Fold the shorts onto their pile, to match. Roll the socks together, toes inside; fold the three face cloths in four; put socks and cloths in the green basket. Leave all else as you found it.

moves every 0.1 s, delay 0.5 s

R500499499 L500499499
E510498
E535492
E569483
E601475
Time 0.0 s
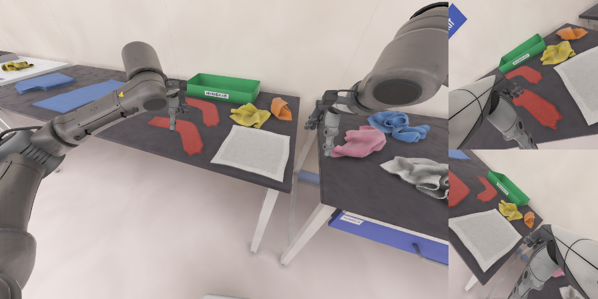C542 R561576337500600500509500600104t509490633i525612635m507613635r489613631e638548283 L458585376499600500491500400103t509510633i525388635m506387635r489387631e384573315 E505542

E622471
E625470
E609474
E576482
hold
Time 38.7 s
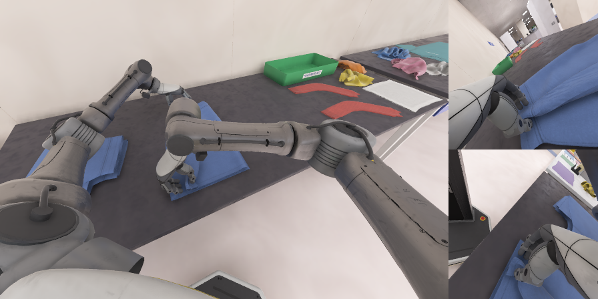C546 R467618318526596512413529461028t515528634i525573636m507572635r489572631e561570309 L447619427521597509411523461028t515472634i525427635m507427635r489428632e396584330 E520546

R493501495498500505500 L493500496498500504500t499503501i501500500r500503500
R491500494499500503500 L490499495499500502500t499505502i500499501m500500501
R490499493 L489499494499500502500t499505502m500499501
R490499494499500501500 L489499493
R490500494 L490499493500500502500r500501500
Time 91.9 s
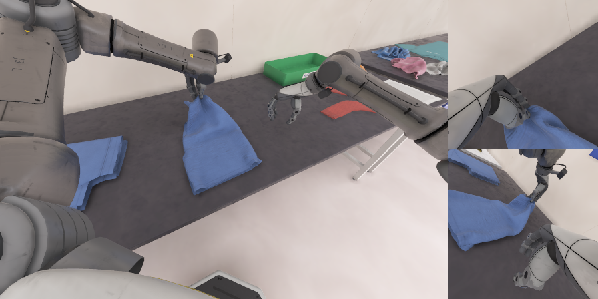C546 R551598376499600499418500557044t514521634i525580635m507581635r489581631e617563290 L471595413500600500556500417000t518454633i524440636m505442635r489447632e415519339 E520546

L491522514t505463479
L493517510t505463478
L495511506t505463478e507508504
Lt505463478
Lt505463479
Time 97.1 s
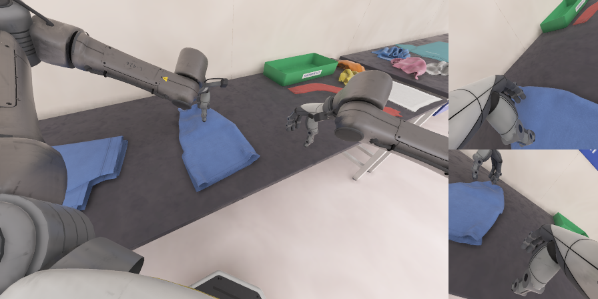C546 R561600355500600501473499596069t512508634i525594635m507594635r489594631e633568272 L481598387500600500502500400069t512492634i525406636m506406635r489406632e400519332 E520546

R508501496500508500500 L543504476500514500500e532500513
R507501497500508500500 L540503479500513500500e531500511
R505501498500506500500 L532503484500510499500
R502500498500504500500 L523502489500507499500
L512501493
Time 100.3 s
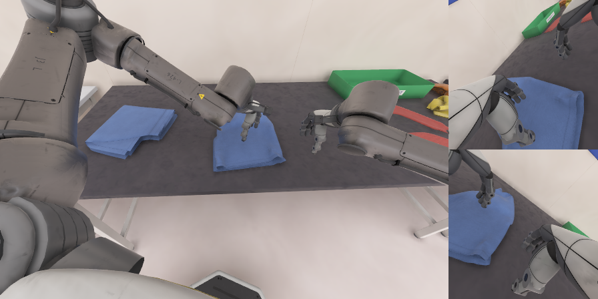C546 R569601350500600500503500600069t512508634i525594635m507594635r489594631e635569265 L521601364500600500454500411069t512492634i525406636m506406635r489406632e425520346 E520546

B499473543
B499481531
B499488520
hold
hold
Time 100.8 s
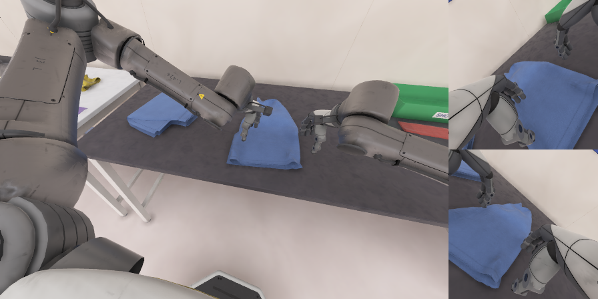C546 R569601350500600500503500600069t512508634i525594635m507594635r489594631e635569266 L521601364500600500454500411069t512492634i525406636m506406635r489406632e424520345 E520546

hold
hold
hold
hold
E490501
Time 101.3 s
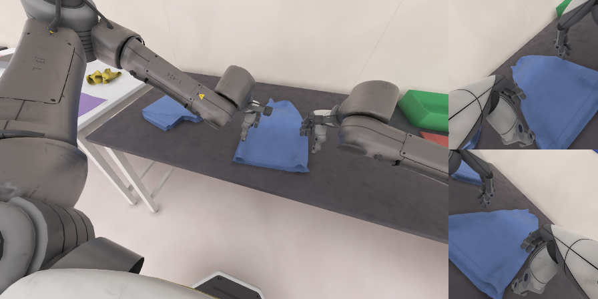C546 R569601350500600501503499600069t512508634i525594635m507594635r489594631e635569268 L521601364500600500455500411069t512492634i525406636m506406635r489406632e423520342 E520546

E466505
E438509
E423511
E430510
hold
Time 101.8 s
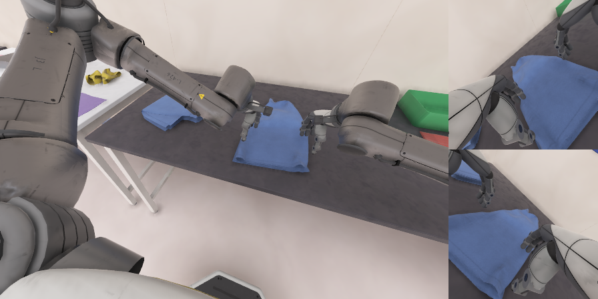C546 R569601350500600501503499600069t512508634i525594635m507594635r489594631e635569268 L521601364500600500455500411069t512492634i525406636m506406635r489406632e424520342 E520546

hold
hold
hold
hold
hold
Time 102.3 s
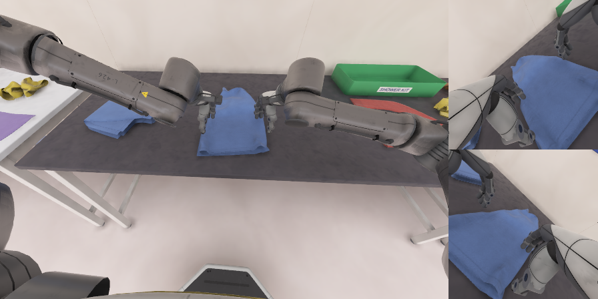C549 R529600366500600501473499596069t512508634i525594635m507594635r489594631e617568307 L479600364500600500483500401069t512492634i525406636m506406635r489406632e393519315 E503548

hold
R498504500 L499505498500498500500
R496510502500501500500 L499511497500496500500
R495517503500502500500 L498517496500495500500
R496520504500502500500 L498520496500494500500
R496522503500502500500 L499522496500493500500
R497521502500502500500 L499522497500494500500
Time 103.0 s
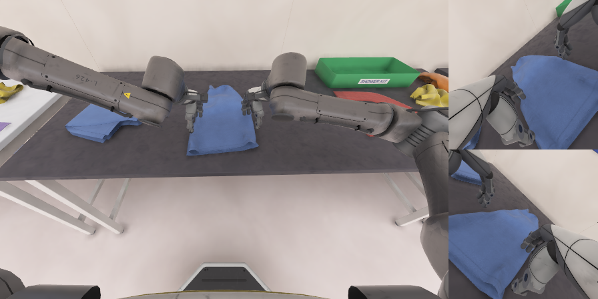C549 R522600367500600501469499595069t512508634i525594635m507594635r489594631e613568313 L473600363500600500488500401069t512492634i525406636m506406635r489406632e389519310 E500549

R498520500 L500520498500496500500e506513508
R499518499 L500518498
R500514499 L501514498500499500500
R500510500 L500510498
R500505500 L499505499
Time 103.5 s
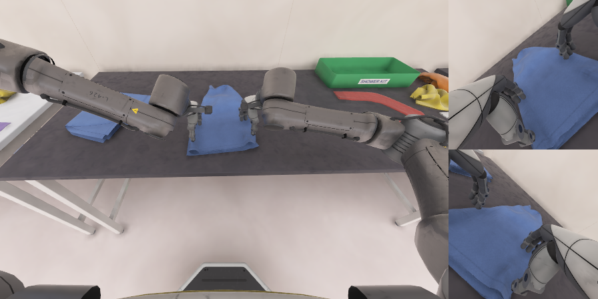C549 R520610369500600500472500596069t512508634i525594635m507594635r489594631e610574313 L472610362500600500498500400069t512492634i525406636m506406635r489406632e390525313 E500549

hold
hold
hold
R500500499 L500500499
R500502499 L500502499
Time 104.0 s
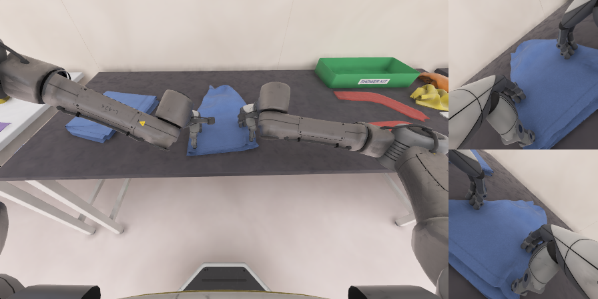C549 R520618370500600500472500596069t512508634i525594635m507594635r489594631e609580312 L472618361500600500501500400069t512492634i525406636m506406635r489406632e392531316 E500549

R500504499 L500503499
R500504499 L500504499
R499504499 L500504499
R499504499 L500504499
R500505499 L500505499
hold
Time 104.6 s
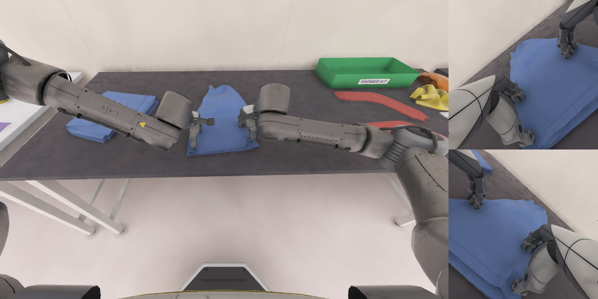C549 R520619370500600500472500596069t512508634i525594635m507594635r489594631e609581312 L472619361500600500501500400069t512492634i525406636m506406635r489406632e392532316 E500549

Rm500500501
hold
Li501500500
R500504499i501500501
L500503499
